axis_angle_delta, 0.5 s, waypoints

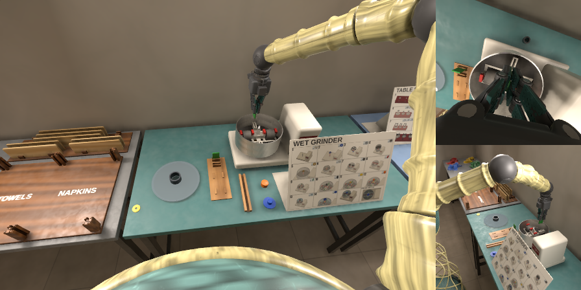R 855 -270 1079, 0 1 -100, 1 -100 -1, 5. Base. Camera 130 -11 1616, 69 -8 -72, -12 -99 0

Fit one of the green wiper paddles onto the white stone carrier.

position: 0.8 -1.3 -4.9; rotation: -0.01 -0.20 -0.98 1.8; gripper: 0.0
